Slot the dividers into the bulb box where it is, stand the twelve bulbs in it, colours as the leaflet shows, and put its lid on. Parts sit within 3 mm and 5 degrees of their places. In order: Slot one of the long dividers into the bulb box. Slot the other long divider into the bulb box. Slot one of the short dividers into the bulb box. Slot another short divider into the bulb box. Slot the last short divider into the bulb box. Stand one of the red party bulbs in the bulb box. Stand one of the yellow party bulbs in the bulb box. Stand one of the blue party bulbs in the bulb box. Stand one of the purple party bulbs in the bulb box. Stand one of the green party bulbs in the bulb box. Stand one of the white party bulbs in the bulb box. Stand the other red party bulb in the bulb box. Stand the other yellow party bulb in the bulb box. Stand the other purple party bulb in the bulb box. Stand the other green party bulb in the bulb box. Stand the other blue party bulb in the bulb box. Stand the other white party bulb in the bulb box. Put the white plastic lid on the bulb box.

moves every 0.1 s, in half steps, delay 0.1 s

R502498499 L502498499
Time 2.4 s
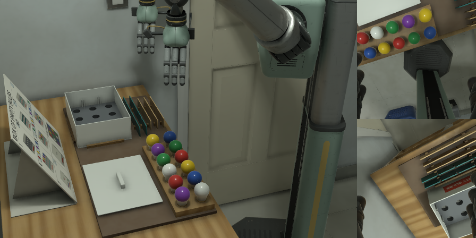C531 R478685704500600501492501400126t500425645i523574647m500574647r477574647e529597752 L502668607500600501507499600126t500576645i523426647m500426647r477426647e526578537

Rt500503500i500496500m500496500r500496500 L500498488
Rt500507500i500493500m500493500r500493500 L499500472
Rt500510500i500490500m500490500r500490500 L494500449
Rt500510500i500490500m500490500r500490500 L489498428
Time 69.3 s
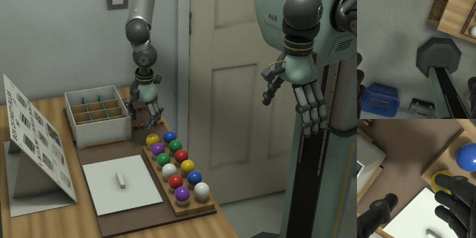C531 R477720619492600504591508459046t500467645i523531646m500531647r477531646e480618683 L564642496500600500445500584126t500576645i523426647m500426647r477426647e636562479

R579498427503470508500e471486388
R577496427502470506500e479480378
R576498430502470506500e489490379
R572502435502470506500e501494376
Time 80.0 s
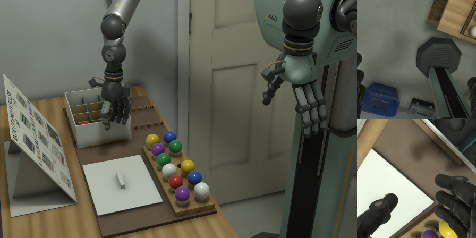C531 R454719613495599488542513590046t500467645i523531646m500531647r477531646e479608683 L564642496500600500445500584126t500576645i523426647m500426647r477426647e636562479

R594500439505498497500e482500443
R592500440505498497500
R591498439505498497500
R591498441505498497500
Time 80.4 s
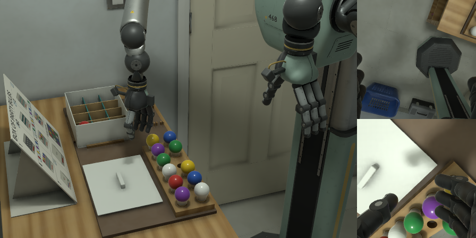C531 R474719600497600492541509591046t500467645i523531646m500531647r477531646e476608671 L565642496500600500445500584126t500576645i523426647m500426647r477426647e636562479

R592500440505498497500
R591500441505498497500e494506406
R591500441506498498500
R589502443506498498500
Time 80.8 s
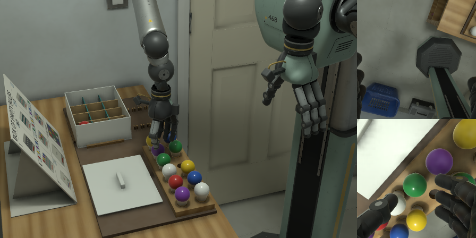C531 R494720587498600496540504592046t500467645i523531646m500531647r477531646e474610653 L565642496500600500445500584126t500576645i523426647m500426647r477426647e636563479

R582504447505500497500
R567512459503500498500
R545518473502498499500
R523514488
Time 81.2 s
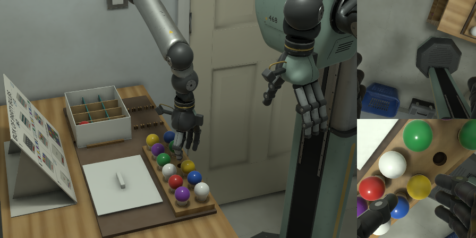C531 R511722576499600500539500592046t500467645i523531646m500531647r477531646e477615631 L565642495500600500445500584126t500576645i523426647m500426647r477426647e636563479

R508506497
hold
hold
hold
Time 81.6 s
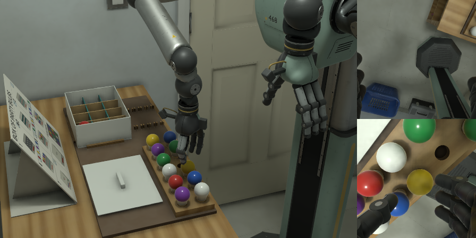C531 R512723575500600500538500592046t500467645i523531646m500531647r477531646e477616630 L565642496500600500445500584126t500576645i523426647m500426647r477426647e636563479

hold
hold
R500500504
hold
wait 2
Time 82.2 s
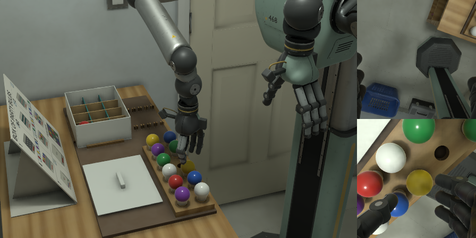C531 R512723576500600500538500592046t500467645i523531646m500531647r477531646e477616630 L565642495500600500445500584126t500576645i523426647m500426647r477426647e636563479

R502514506
R503528508500502500500
R503534505
R500534504
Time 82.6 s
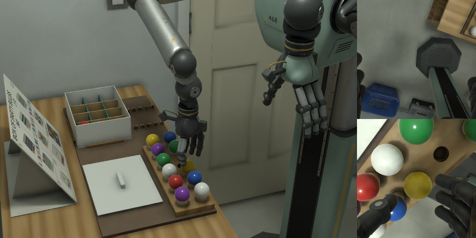C531 R512726576500600500539500592046t500467645i523531646m500531647r477531646e477618630 L565642495500600500445500584126t500576645i523426647m500426647r477426647e636563479

R502530506
R502522503
hold
R501502502
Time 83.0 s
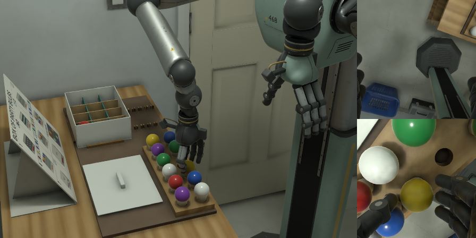C531 R512733577500600500539500592046t500467645i523531646m500531647r477531646e478623630 L565642495500600500445500584126t500576645i523426647m500426647r477426647e636563479

Rt500502500i500499500m500498500r500499500
R499498503t500505500i500495500m500495500r500495500
Rt500505500
Rt500505500i500495500m500495500r500495500
Rt500501500i500501500m500499500r500501500
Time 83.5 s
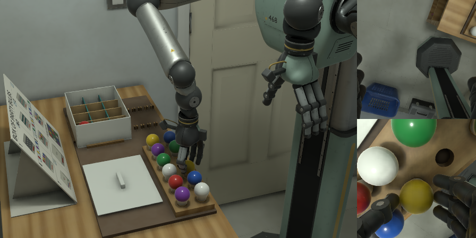C531 R512733577500600500539500592041t500470645i523527646m500529647r477527646e478623630 L565642496500600500445500584126t500576645i523426647m500426647r477426647e636563479

Rt500504499i500499500m500497499r500499500
Rt500507498m500495499
hold
R501496502i500498500m500494499r500497500
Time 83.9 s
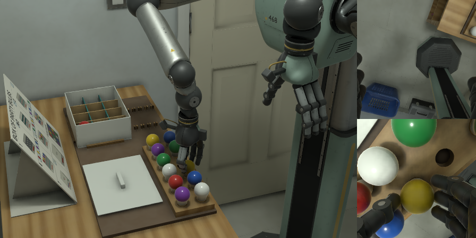C531 R512733577500600500539500592040t500472645i523526646m500530647r477526646e478623630 L565642495500600500445500584126t500576645i523426647m500426647r477426647e636563479

R501484502t500506499i500498500m500493499
R501468502
R502444503500494500500i500498500m500492499e493458504
R500422504500488500500
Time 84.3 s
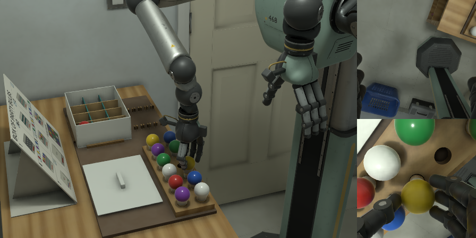C531 R512729577500600500539500592040t500473645i523524646m500530647r477523646e478621630 L565642495500600500445500584126t500576645i523426647m500426647r477426647e636563479

R492408510500484500500t500506499m500491498r500499500
R479406519500482500500
R451434539502484499500
R426464559502486499500
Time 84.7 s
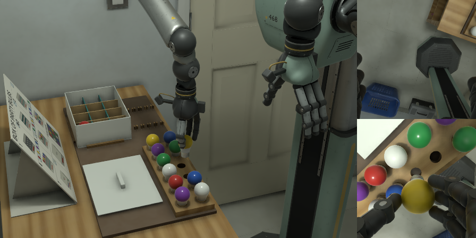C531 R508710579499600500527501596039t500473645i523523646m500530647r477522646e476608635 L565642495500600500445500584126t500576645i523426647m500426647r477426647e636563479

R412488571499488498500
R410496570500490500500e498482592
R412500571500492500500
R415500567501492502500
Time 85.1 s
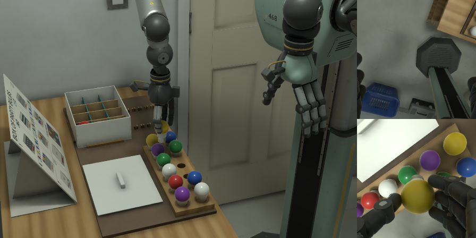C531 R489707594500600500519500598039t500473645i523523646m500530647r477522646e474602655 L564642496500600500445500584126t500576645i523426647m500426647r477426647e636562479

R413500568501492502500
R413498568499492503500
R412500571498492501500
R411500572500492500500
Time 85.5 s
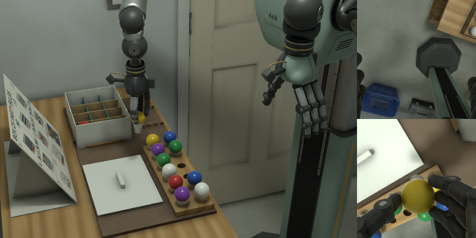C531 R468707610500600500512500599039t500473645i523523646m500530647r477522646e477602675 L565642496500600500445500584126t500576645i523426647m500426647r477426647e636562479

R412498571501492502500e512494537
R414498570501492502500e509494525
R415498567501492502500e506500517
R415498567499492503500e504498509
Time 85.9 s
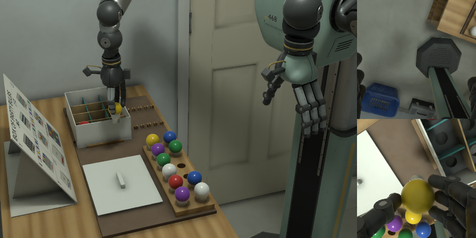C531 R448707625501600500506500600039t500473645i523523646m500530647r477522646e480601682 L564642496500600500445500584126t500576645i523426647m500426647r477426647e636562479

R413498568499492503500e503506508
R413498568501492502500e498516501
R417504570501490502500
R420512564501488502500
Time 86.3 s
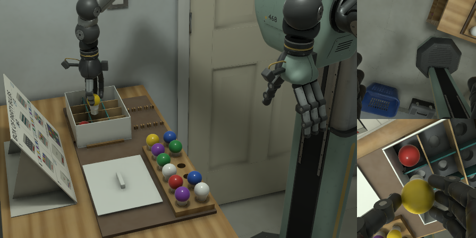C531 R431708638500600500501500600039t500473645i523523646m500530647r477522646e480603684 L564642496500600500445500584126t500576645i523426647m500426647r477426647e636563479

R437540550501484502500
R463564531501478502500e486548464
R485562514501480502500
R498544504501488502500
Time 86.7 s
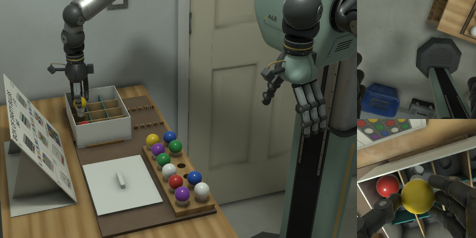C531 R419720647501600500486500599039t500473645i523523646m500530647r477522646e477611676 L564642496500600500445500584126t500576645i523426647m500426647r477426647e636563479

R503520501499494503500
hold
hold
hold
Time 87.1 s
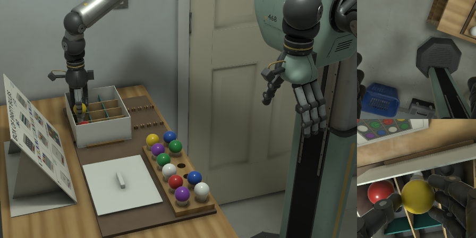C531 R419723647500600500483500599039t500473645i523523646m500530647r477522646e477612676 L564642496500600500445500584126t500576645i523426647m500426647r477426647e636563479

hold
hold
R503498498
R505496497
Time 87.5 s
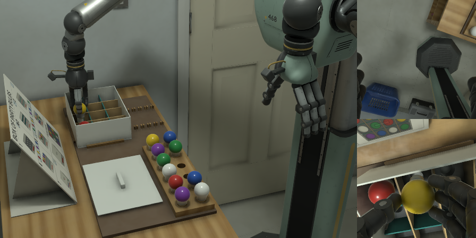C531 R419723647500600500483500599039t500473645i523523646m500530647r477522646e477612676 L564642496500600500445500584126t500576645i523426647m500426647r477426647e636563479

R503496498
hold
hold
R503512501502500499500
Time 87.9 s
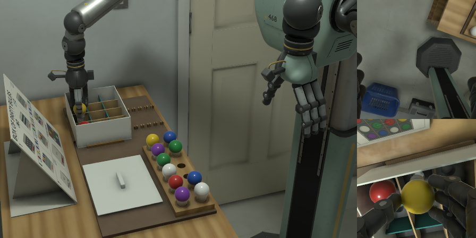C531 R419723647500600500483500599039t500473645i523523646m500530647r477522646e477612676 L564642496500600500445500584126t500576645i523426647m500426647r477426647e636563479

R504524502
R504526502
R504524500
R503518501
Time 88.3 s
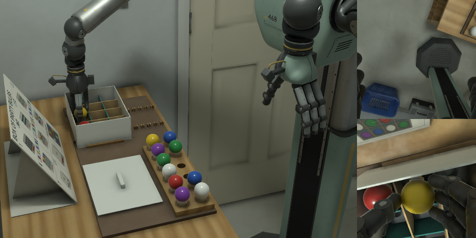C531 R419728647501600500483500599039t500473645i523523646m500530647r477522646e477616673 L564642496500600500445500584126t500576645i523426647m500426647r477426647e636563479

R503514501
Rm500490498
hold
hold
